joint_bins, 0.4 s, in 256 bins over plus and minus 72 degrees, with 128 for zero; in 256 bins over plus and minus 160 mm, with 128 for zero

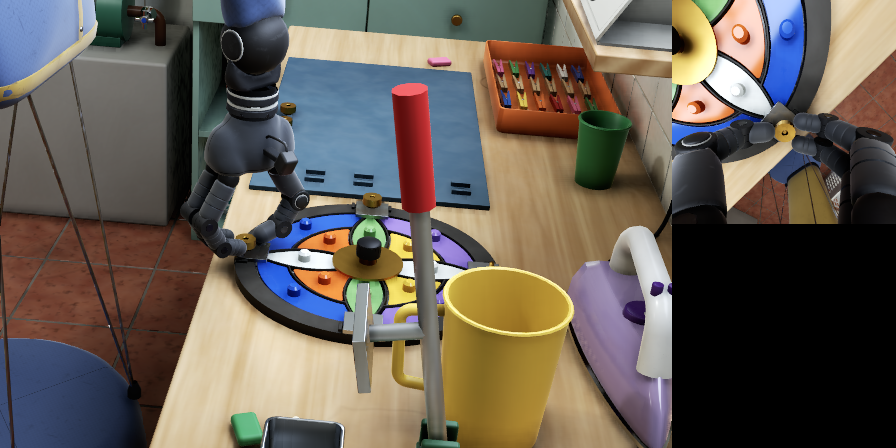R joints 124 63 -132 126 -72 5 -76, 580 -414 864, 0 0 -100, -72 -70 0, 20, tips 0 -22 158, 15 20 160, -15 21 160. Torso joints 613. Base. Camera 869 -1579 1522, -14 88 -46, 98 19 7

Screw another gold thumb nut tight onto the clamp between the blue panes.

131 128 124 128 131 128 55 31 128 129 128 128 127 128 128 128 128 128 128 128 128
